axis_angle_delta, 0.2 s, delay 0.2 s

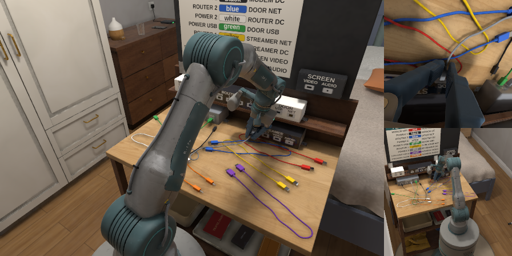R 639 -105 29, 10 24 -97, 16 95 25, 10. Base. Camera -217 -268 645, 74 37 -56, 42 -91 -5

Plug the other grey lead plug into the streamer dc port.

position: 0.9 -0.1 -0.1; rotation: -0.12 -0.99 0.08 0.3; gripper: 0.5
base: 0.0 0.0 0.0
